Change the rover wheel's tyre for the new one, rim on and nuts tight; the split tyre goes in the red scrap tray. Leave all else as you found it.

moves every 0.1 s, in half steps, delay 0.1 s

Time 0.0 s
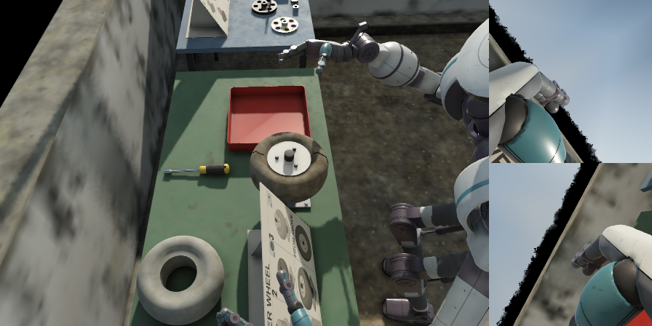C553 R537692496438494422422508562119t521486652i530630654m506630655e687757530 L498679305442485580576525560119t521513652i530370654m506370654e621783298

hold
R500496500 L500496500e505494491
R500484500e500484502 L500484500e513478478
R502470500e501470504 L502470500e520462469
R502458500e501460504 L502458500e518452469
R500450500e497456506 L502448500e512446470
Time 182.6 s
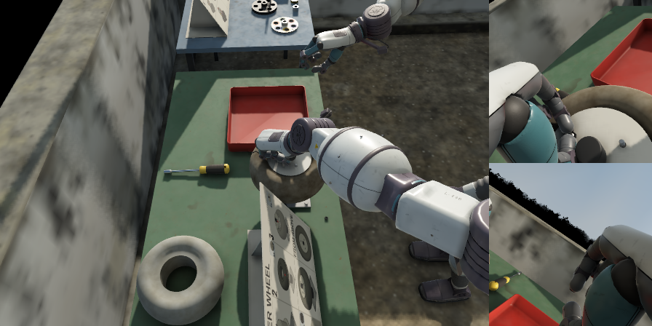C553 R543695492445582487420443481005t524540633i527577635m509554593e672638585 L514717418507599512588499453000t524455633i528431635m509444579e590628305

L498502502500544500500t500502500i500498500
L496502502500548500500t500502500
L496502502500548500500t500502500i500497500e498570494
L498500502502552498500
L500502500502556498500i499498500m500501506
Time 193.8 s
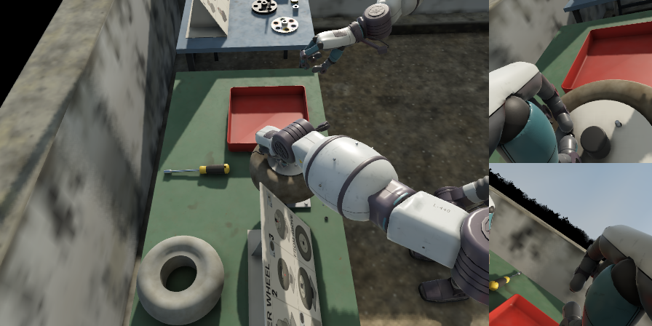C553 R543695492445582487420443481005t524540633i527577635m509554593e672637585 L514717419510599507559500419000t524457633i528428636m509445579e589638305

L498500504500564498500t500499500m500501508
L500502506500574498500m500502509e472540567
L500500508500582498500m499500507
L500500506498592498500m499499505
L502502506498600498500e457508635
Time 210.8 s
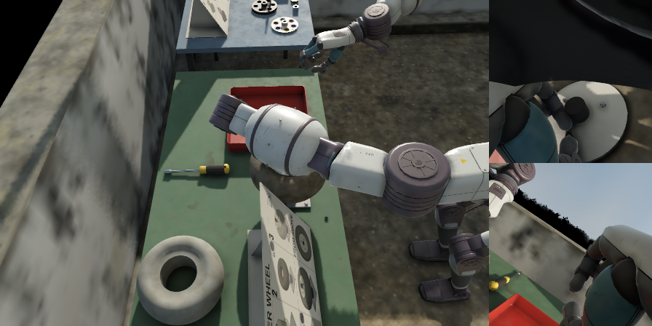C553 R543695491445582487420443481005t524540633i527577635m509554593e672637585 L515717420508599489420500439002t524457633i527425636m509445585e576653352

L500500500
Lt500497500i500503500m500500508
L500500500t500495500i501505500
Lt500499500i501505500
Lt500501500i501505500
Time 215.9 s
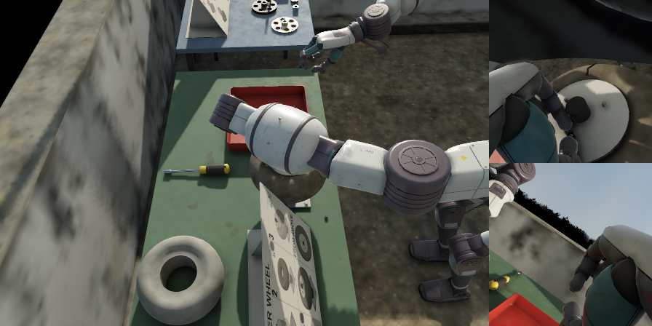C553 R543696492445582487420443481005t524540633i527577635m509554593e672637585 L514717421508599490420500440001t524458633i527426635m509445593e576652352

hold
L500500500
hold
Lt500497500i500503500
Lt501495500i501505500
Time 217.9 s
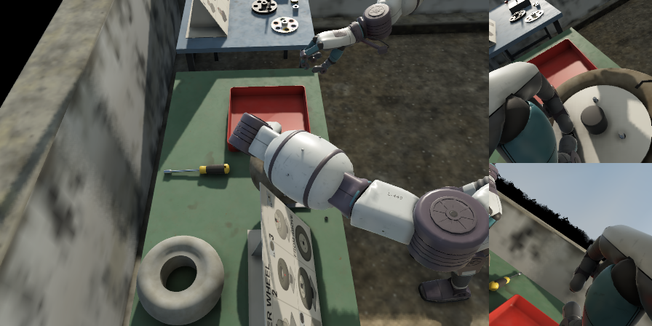C553 R543695491445582487420443481005t524540633i527577635m509554593e672637585 L513717420514599497495497400000t524455633i528431635m509445581e582651324

L502500494504424502500t502490495i501508496
L504500496504436502500m500500499e525452445
L502500496502442502500
L502502498500444502500
L504500498500446502500
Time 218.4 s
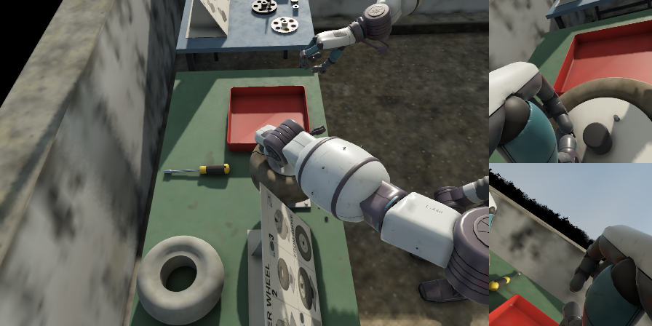C553 R543695491445582487420443481005t524540633i527577635m509554593e672637585 L514717419512599506557498418000t524455633i527430635m509445580e589638307

L504500498502448502500e508454492
L504502498500450502500e508490488
L504502498500454502500e506518488
L502502500500470502500
hold
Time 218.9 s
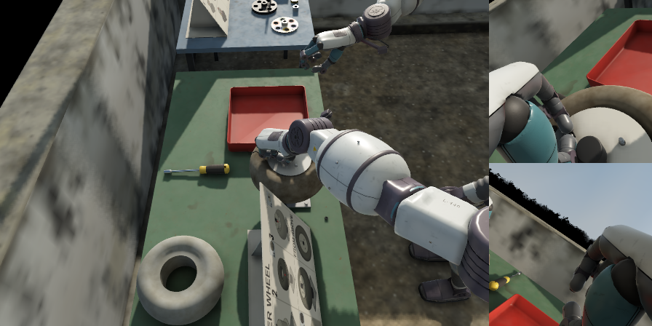C553 R543695492445582487420443481005t524540633i527577635m509554593e672637585 L514717418507599512587500451000t524455633i527430636m509445579e591631304

hold
hold
Lt501493496i501507496
L500502502500504500500t500497499i500502499
L500502502500522498500t500501500i500499500e498494504
L498502502500540498500
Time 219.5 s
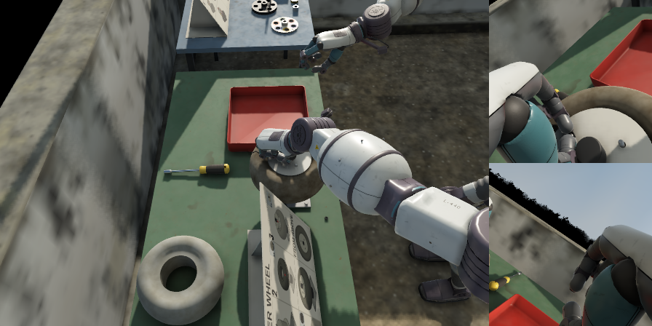C553 R543695491445582487420443481005t524540633i527577635m509554593e672637585 L514717418506599512588500452000t524455633i527430635m509445579e591632304

L498502504500550500500t500502500i500499500
L498502504500552500500t500502500i500498500
L496500502500554500500t500503500i499498500e494566508
L498500502502556498500
L500502502502558498500i500498500m500501503
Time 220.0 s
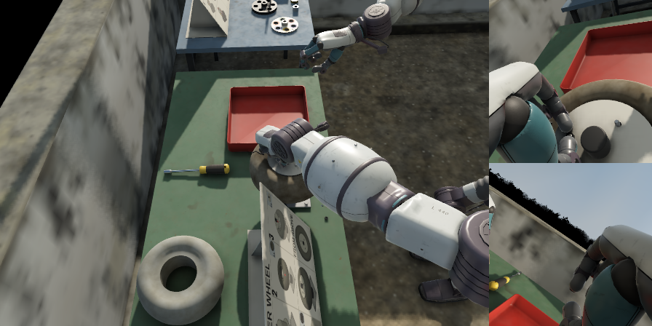C553 R543695492445582487420443481005t524540633i527577635m509554593e672637585 L514717419510599507562499422000t524457633i527428636m509445579e589640305

L498500504500562498500t501499500m500501507
L500500506500572498500m500500507
L500500508500582498500m500500508e464532589
L500502508498592498500m500500507e459514613
L502500508498602498500e457504635
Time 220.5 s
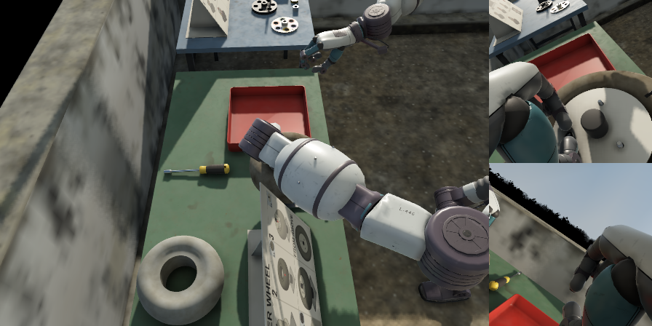C553 R543695491445582487420443481005t524540633i527577635m509554593e672637585 L514717420513599499497500400001t524458633i527426636m509445587e584653319

L504498508498606498500e462496649
L506498506496604498500e472488649
L504498504494570498500
L502498502494528498500t499500500
hold
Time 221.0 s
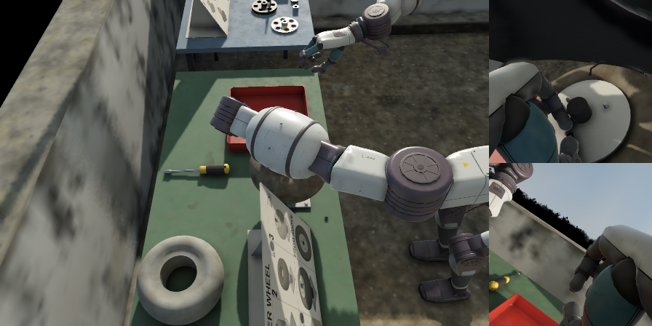C553 R543695492445582487420443481005t524540633i527577635m509554593e672637585 L514717421508599491423501436002t525458634i527426636m509446592e576653351

hold
Lt500499500
hold
Li500503500m500500501
L500500500i500505500
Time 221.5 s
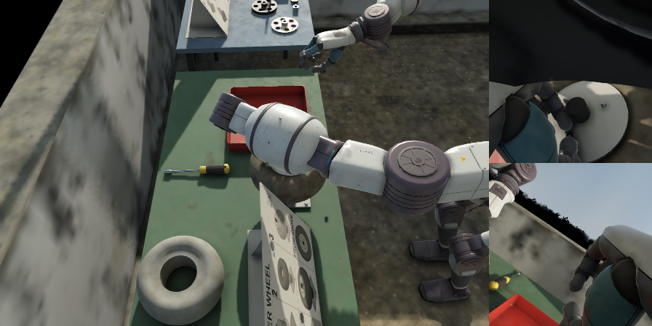C553 R543695492445582487420443481005t524540633i527577635m509554593e672637585 L514717421508599488420499440001t524458634i527426636m509446592e576652353

L500500500500498500500i500505500
Li501505500
Li500501499
Lt501496498i501503498m500500498
L500500498500498500500m500500497
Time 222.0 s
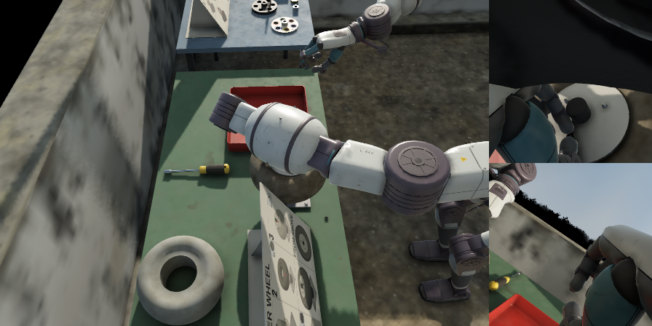C553 R543695492445582487420443481005t524540633i527577635m509554593e672637585 L515717421508599488420499439000t524458634i527431635m509446593e576653353

Lt501495498m500500496
L500502500i500503499m500500496
Lm500500497
L500502500500484500500t501495498i501504498m500500497
L498502498500444500500t501494498i501505498m500500497
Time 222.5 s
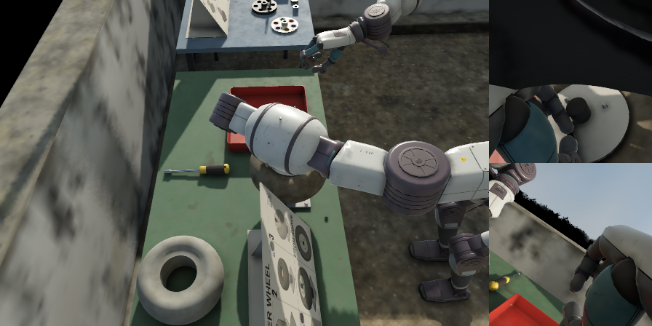C553 R543695492445582487420443481005t524540633i527577635m509554593e672637585 L514717421509599488422499438000t524457633i527432635m509446588e576653353

L496502494500412500500e521506377
L496502492502398502500t501493497m500500497
L498502492502396502500t502493497i501505498e541496357
L500502492504404502500e543486373
L502500494504412502500t502492497i501507497m500499498e539464395
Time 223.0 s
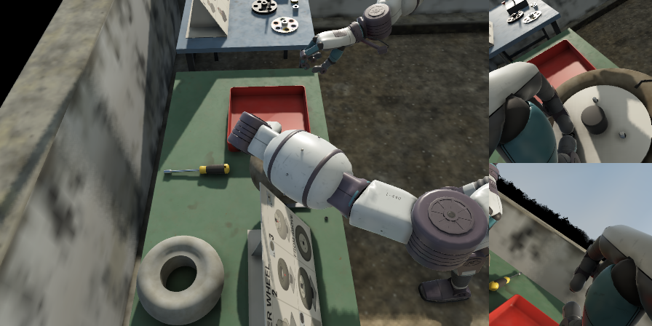C553 R543695491445582487420443481005t524540633i527577635m509554593e672637585 L513717420514599495485497401000t523456633i528432635m509446584e582653325

L502502494504424502500
L504502496504434504500t502490496i501508496m500499497e525452443
L504502496502440502500
L504502496500444502500
L504502498500446502500t503490495i502509495m500500498e508440488
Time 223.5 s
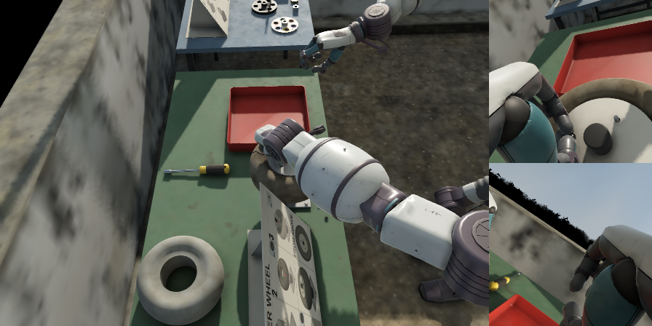C553 R543695491445582487420443481005t524540633i527577635m509554593e672637585 L513717419513599506552498415000t523456633i527432635m509444580e589640307

L504502498502448502500
L506502498500448502500e504482494
L506502500500452502500e504520490
L504502500500470502500
hold
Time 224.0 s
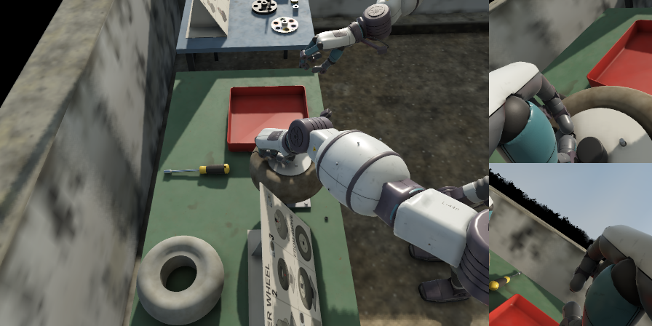C553 R543695491445582487420443481005t524540633i527577635m509554593e672638585 L514717418507599512587500451000t523455633i528431636m509444579e591633303

L502502502500498500500
hold
L500500500
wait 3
L502502502t503492496i501508496
L502502502500504500500t501496498i500503498
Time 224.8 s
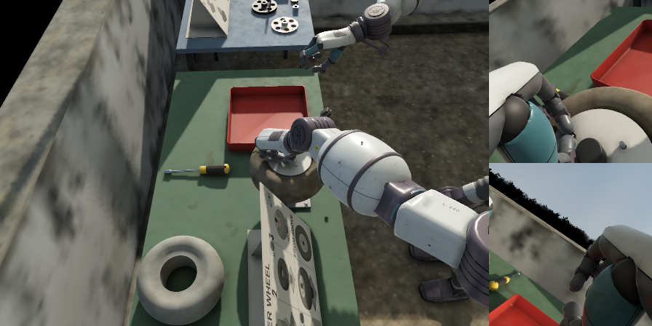C553 R543695492445582487420443481005t524540633i527577635m509554593e672637585 L514717418507599512588500453000t523455633i528432636m509444579e591634303

L502504502500522500500t500501500i501500500e496486508
L502504502500542500500i500499500
L500502504500550500500t500502500
L498504504500552500500t500502500i500499500e494548506
L498502502500556500500t500503500i500497500e494572508
